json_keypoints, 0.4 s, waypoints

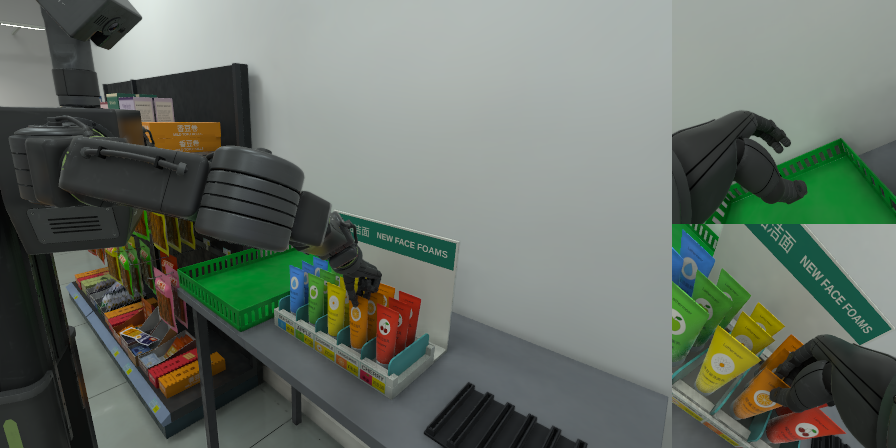R 538 -148 158, 3 2 -100, 89 46 4, 4, tips 12 30 105, 19 47 105, 5 46 105, -8 35 47, -18 35 42. L 575 309 188, 43 -9 -90, -78 -53 -32, 43, tips 13 -11 104, 20 -67 106, 6 -67 105, -8 -34 56, -18 -33 50. Base. Camera 253 -796 535, 32 90 -28, 94 -33 1
{"right": {"points": [534.3, -150.8, 278.0, 528.0, -153.6, 157.7, 548.9, -142.7, 158.6], "thumb": [12.1, 30.4, 104.7], "index": [19.4, 46.8, 105.3], "middle": [4.8, 46.4, 105.1], "ring": [-8.2, 35.3, 47.0], "little": [-18.5, 35.4, 42.5]}, "left": {"points": [523.4, 319.9, 296.1, 550.4, 291.6, 178.3, 600.1, 325.5, 198.6], "thumb": [13.0, -11.0, 104.3], "index": [19.5, -67.2, 105.6], "middle": [5.7, -67.0, 105.0], "ring": [-8.0, -33.8, 55.8], "little": [-17.9, -32.9, 50.3]}, "base": [0.0, 0.0, 0.000]}

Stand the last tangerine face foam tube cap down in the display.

{"right": {"points": [533.5, -151.4, 279.2, 526.6, -154.5, 158.7, 548.9, -142.9, 159.8], "thumb": [12.0, 29.1, 104.6], "index": [19.3, 48.4, 105.1], "middle": [4.9, 47.5, 105.1], "ring": [-8.2, 35.4, 46.9], "little": [-18.2, 35.5, 42.4]}, "left": {"points": [523.3, 320.0, 296.1, 550.3, 291.7, 178.2, 600.0, 325.6, 198.6], "thumb": [13.1, -10.6, 104.3], "index": [19.5, -67.0, 105.6], "middle": [5.6, -66.5, 105.0], "ring": [-8.0, -33.8, 54.9], "little": [-18.0, -33.2, 50.0]}, "base": [0.1, 0.1, 0.000]}
